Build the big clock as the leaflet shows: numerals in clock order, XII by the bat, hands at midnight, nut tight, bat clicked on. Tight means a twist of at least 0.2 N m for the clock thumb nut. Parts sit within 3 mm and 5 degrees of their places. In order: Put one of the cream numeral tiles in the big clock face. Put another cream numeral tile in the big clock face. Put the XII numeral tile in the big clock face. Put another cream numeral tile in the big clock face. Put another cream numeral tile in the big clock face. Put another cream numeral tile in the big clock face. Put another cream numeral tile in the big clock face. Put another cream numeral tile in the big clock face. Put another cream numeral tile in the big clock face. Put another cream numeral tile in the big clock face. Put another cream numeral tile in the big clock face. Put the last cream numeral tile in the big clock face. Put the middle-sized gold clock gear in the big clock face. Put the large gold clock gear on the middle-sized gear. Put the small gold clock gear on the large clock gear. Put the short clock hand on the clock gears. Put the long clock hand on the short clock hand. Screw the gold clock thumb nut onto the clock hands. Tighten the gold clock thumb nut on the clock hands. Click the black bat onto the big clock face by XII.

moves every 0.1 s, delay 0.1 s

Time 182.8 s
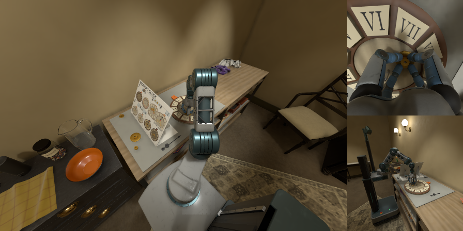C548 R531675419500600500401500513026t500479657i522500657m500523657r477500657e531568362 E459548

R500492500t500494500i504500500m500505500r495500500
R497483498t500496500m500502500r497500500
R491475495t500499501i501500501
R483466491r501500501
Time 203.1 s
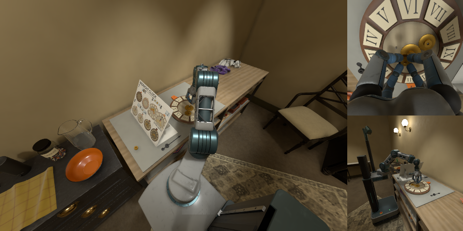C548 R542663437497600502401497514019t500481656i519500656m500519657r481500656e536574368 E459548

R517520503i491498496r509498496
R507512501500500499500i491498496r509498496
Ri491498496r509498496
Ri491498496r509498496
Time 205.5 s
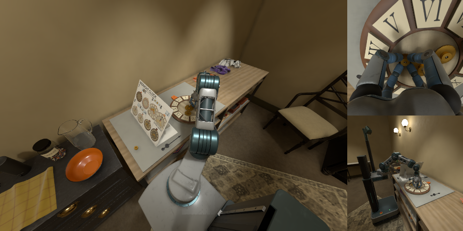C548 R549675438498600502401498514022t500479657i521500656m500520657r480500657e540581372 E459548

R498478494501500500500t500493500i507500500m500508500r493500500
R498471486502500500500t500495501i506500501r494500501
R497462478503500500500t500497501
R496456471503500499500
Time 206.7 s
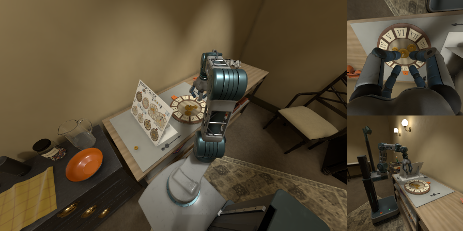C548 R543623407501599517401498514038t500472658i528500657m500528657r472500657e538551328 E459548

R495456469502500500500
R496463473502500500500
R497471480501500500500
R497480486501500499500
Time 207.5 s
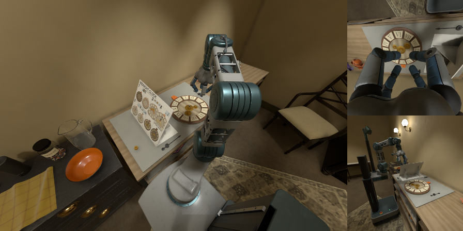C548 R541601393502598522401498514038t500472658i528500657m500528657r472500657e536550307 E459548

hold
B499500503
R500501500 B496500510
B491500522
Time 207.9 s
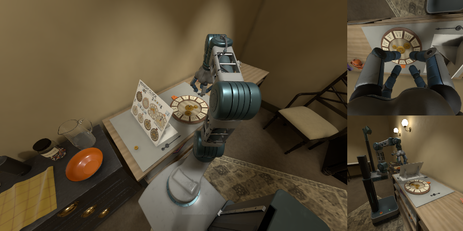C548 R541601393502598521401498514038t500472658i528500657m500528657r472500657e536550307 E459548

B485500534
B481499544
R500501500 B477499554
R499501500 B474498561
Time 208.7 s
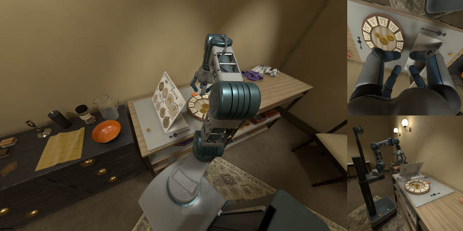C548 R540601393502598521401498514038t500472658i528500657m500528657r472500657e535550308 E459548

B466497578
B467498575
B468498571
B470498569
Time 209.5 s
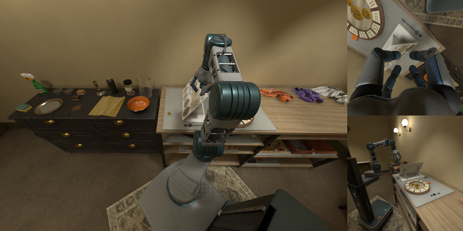C548 R540601393502598521401499514038t500472658i528500657m500528657r472500657e535550308 E459548

B490499525
R500502501 B495499513
R501502500 B496499500
B489500487
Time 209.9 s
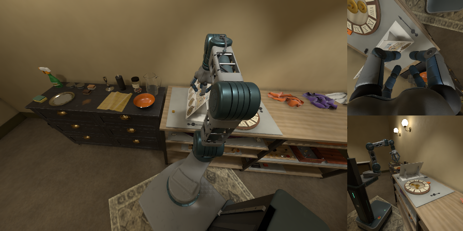C548 R541601393502598521401499514038t500472658i528500657m500528657r472500657e535550308 E459548

B477500474
R503500498 B466501460
R503500498 B456502448
B448503438
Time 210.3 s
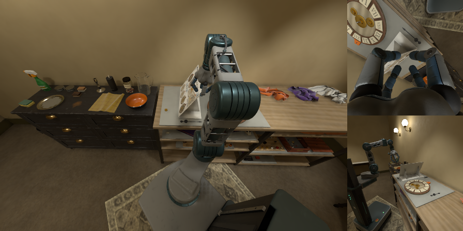C548 R541601393502598521401499514038t500472658i528500657m500528657r472500657e533550310 E459548

B442503433
B437504429
B435505426
R501501499 B436505426
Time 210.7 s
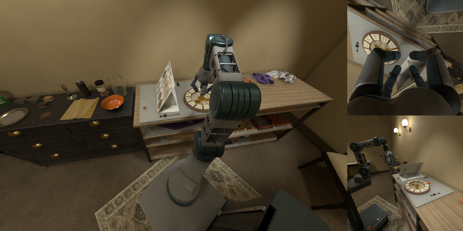C548 R541601392502598521401499514038t500472658i528500657m500528657r472500657e532550310 E459548

B439504432
R498501500 B443504439
B451503446
B460502457
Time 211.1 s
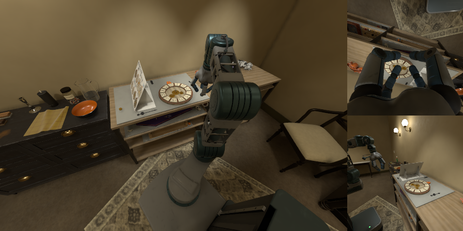C548 R541601393501598521401498514038t500472658i528500657m500528657r472500657e533550310 E459548

R497502502500500500500 B471501470
B482501482
B495501492
R498502501 B508501491
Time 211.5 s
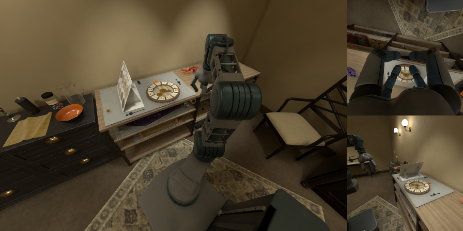C548 R541601393501598522401498514038t500472658i528500657m500528657r472500657e535550308 E459548

B520500479
R499502501 B532500462
B543499449
R500501501 B552498438
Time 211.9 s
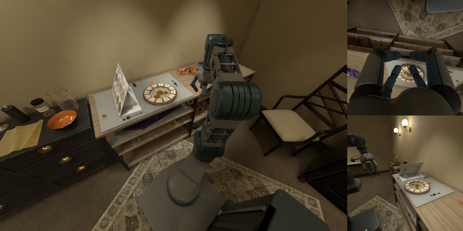C548 R541601393501598522401498514038t500472658i528500657m500528657r472500657e536550306 E459548

B558497430
B562496427
R501502500 B564496426
B563496428
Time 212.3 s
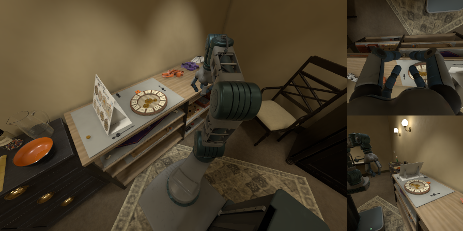C548 R541601393501598522401498514038t500472658i528500657m500528657r472500657e537550305 E459548

B559496432
B553496438
B545497449
R500501500 B535498462
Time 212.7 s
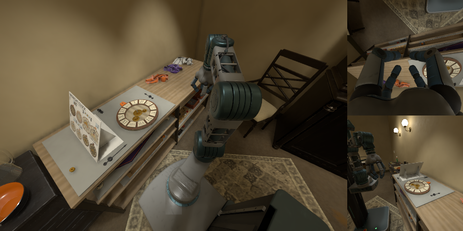C548 R542601392501598521401498515038t500472658i528500657m500528657r472500657e537550306 E459548

B524499476
R500501499 B511499489
R499501499
R500500498
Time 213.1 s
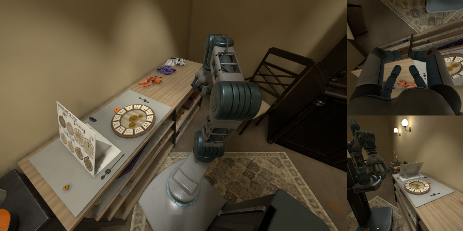C548 R541601393501598521401498514038t500472658i528500657m500528657r472500657e536550307 E459548

hold
hold
hold
B500500500
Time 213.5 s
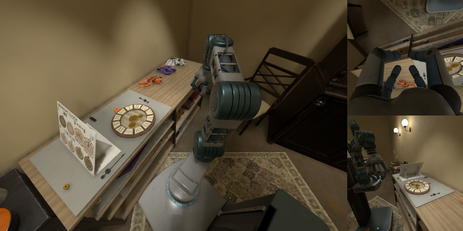C548 R541601393501598521401498514038t500472658i528500657m500528657r472500657e536550307 E459548

B506500507
B519500520
B534501538
R496502503 B546502554
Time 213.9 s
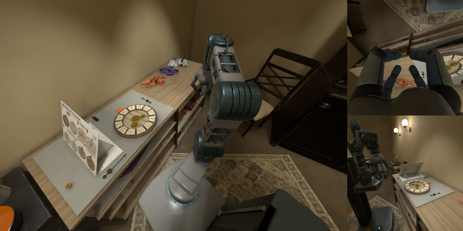C548 R541601393501598522401498515038t500472658i528500657m500528657r472500657e537550306 E459548

B554503562
B556504563
B554503560
B546503550
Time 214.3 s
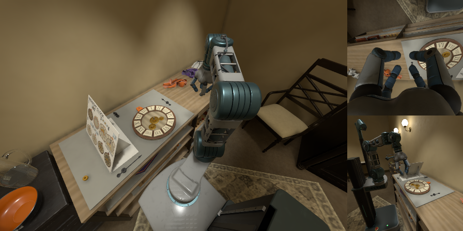C548 R541601393501598521401498514038t500472658i528500657m500528657r472500657e539550304 E459548

B535502537
B521501521
R502501498
R503501498
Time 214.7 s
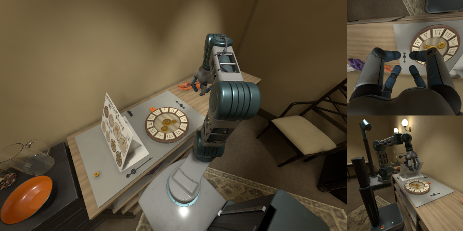C548 R541601393502598521401499515038t500472658i528500657m500528657r472500657e536550307 E459548

hold
hold
hold
hold
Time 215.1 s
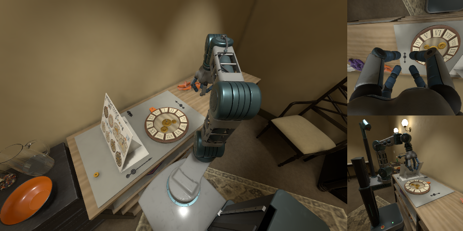C548 R541601393501598521401498514038t500472658i528500657m500528657r472500657e536550307 E459548

R497509506499500500500t500502500i498500500m500498500r502500500
R493519514t500505498i494500498m500494498r507500498
R490529522497500500500t500502500i498500500m500498500r502500500
R488534527497500500500t500506498i492500497m500493497r508500497
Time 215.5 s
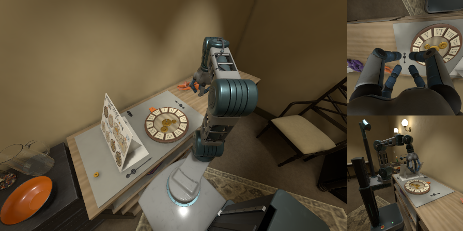C548 R539606396501598520401498514031t500475657i525500656m500525656r475500657e535550310 E459548

R486539532497500500500t500498501i502500501m500502501r498500501
R485543535497500500500t500498501m500502501r498500501
R484545536496500500500i504500502m500503502
R483545536496501500500
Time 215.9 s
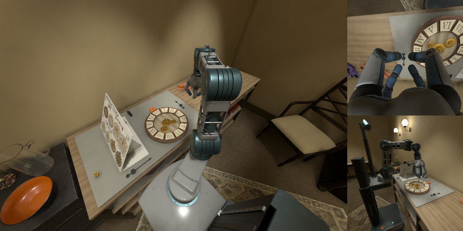C548 R534622410501599514401499514032t500475657i525500657m500525657r475500657e533551326 E459548

R483545537497501500500
R484545537497500500500
R484546537497500501500
R484546537497500501500
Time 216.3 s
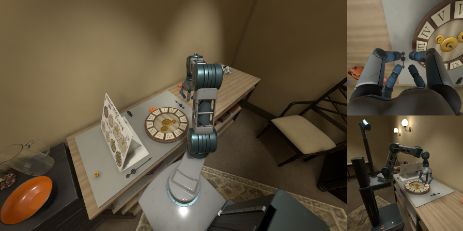C548 R527641425501600507401500515033t500474658i526500657m500526657r474500657e528557348 E459548

R483545536497500500500
R484544536498500500500
R485541533498500500500
R488535528498500500500
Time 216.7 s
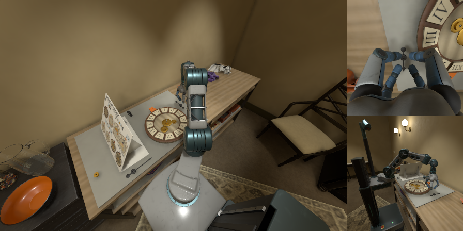C548 R520659439500600502401500515033t500474658i526500657m500526657r474500657e523570368 E459548

R492528520
R495521512500501500500
R498512505
R500505502
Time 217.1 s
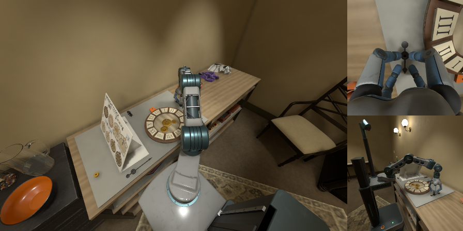C548 R517670447500600499401500516033t500474658i526500657m500526657r474500657e520583378 E459548

hold
hold
R499515501
R498527501500499500500
R499528501
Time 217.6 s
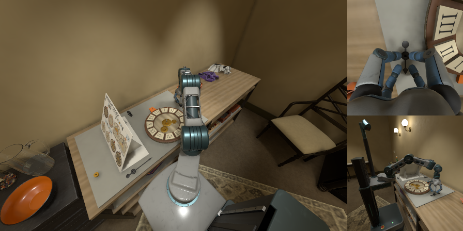C548 R517672447500600500401500516033t500474658i526500657m500526657r474500657e519584379 E459548

R500519500
R500510500
hold
hold
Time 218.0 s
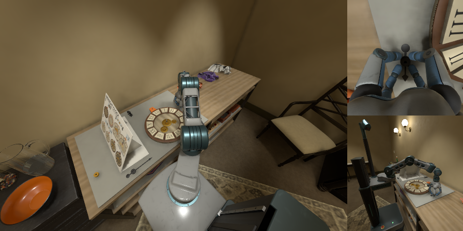C548 R517679447500600500401500515033t500475657i526500657m500526657r474500657e519588381 E459548

Rt500505500i495500500m500495500r504500500
hold
Rt500505500r505500500
R498505500t500506500i495500500m500495500r505500500
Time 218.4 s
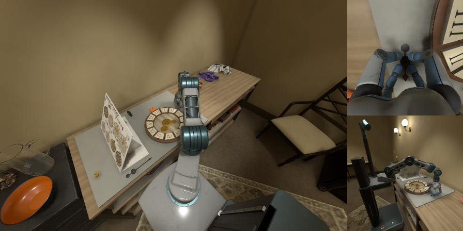C548 R517679448500600500401500515027t500477658i523500658m500523657r477500657e519588381 E459548

Rt500502499i498500499m500499499r501500499
Rt500505497i494500497m500494497r505500497
Rt500507496i489500495m500490495r510500495
Rt500508496i487500494m500488494r512500494
Ri488500495m500489495r511500495
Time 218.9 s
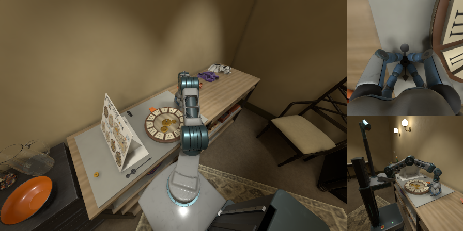C548 R517679447500600500401500515024t500478657i522500657m500521657r479500657e519588381 E459548

R498503501
R498502501
hold
R499498500
R499493500
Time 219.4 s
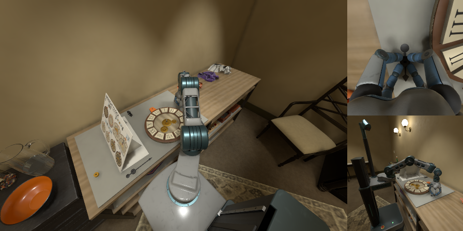C548 R517679447500600500401500515023t500479657i521500657m500521657r479500657e519588381 E459548

R497487495
R493483487e501480487
R486482476500499500500e500472480
R482484466
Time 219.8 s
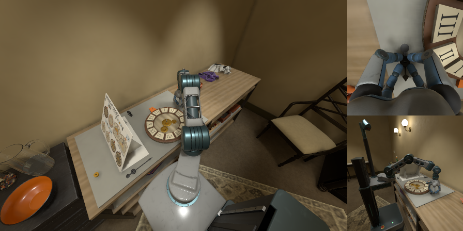C548 R515674444500600500401500515023t500479657i521500657m500521657r479500657e519584378 E459548

R476487458500498500500
R473490454
R473491452499498500500
R473492452499498500500
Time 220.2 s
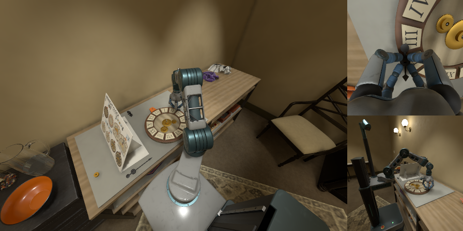C548 R505668426500600501401500513023t500479657i521500657m500521657r479500657e517570366 E459548

R473492452499498500500
R473492452499498500500
R475492455
R477493461499498501500
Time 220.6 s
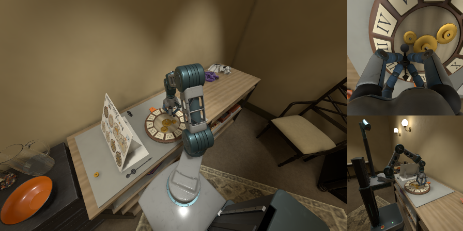C548 R494664407500600501400500510023t500479657i521500657m500521657r479500657e514560352 E459548

R481497469
R487503478
R492506487
R497504495499499500500
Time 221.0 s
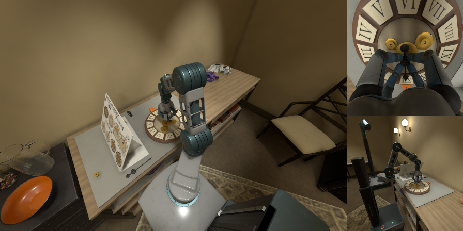C548 R487664395500600501400500508023t500479657i521500657m500521657r479500657e512555344 E459548

hold
R500501500499500500500
hold
hold
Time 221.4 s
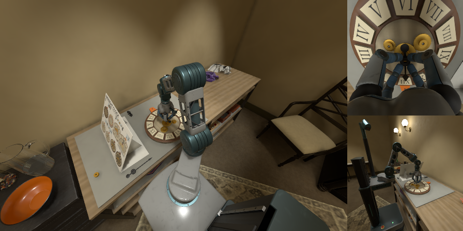C548 R486664394500600500400500508023t500479657i521500657m500521657r479500657e512555344 E459548

R500502501500502500500
R499503501500503500500
R499506500
R500508500500501500500
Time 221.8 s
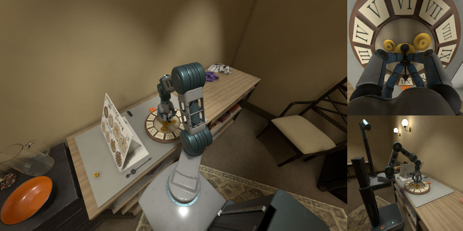C548 R486665394500600500401500510023t500479657i521500657m500521657r479500657e511555344 E459548

R501511500
R500513500
R500514500
R500514500
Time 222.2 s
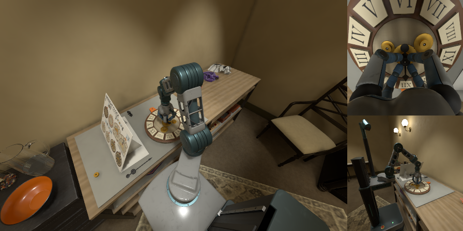C548 R486669394500600500401500511023t500479657i521500657m500521657r479500657e510557346 E459548

R500511500
R500508500
hold
hold
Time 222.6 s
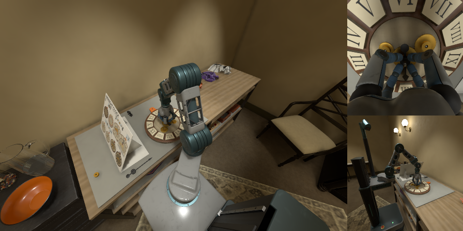C548 R486673394500600500401500511023t500479657i521500657m500521657r479500657e509558349 E459548

hold
hold
Rt500506498i488500494
Rt500503499i494500497m500494498r506500498
Rt500500499i500500501m500499500r501500500
Rt500498500i502500500m500502500r498500500
Rt500497500i503500500m500503500r497500500
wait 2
Rt500499500i502500500m500502500r498500500
Rt500498500i502500500m500502500r498500500
R500498500t500488500i512500500m500513500r487500500
R500491500
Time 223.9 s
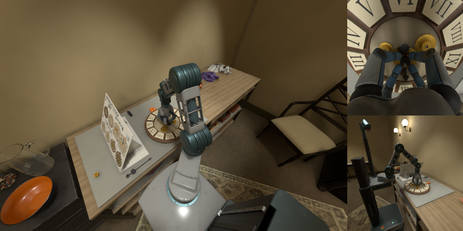C548 R486673394500600500401500511032t500474657i526500657m500525657r475500657e509558349 E459548

R496483498
R489476495501500500500i504500500
R478470491501500501500
R469464487
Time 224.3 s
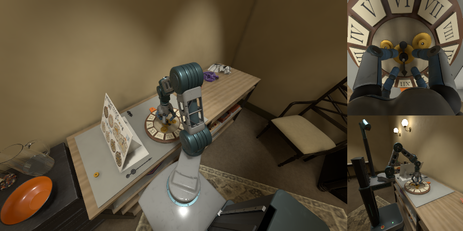C548 R484666393500600500401500511055t500463657i536500657m500537657r463500657e510556344 E459548

R463460485500500502500e501493477
R460458484501501502500e501494479
R460457484501501502500
R458457484500500502500
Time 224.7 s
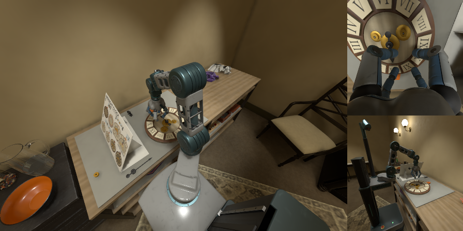C548 R470649388497600502401497512056t500463657i537500657m500537657r463500657e510552335 E459548

R458457484500500502500
R459457484501500502500
R459457483501500503500
R458457483501500503500
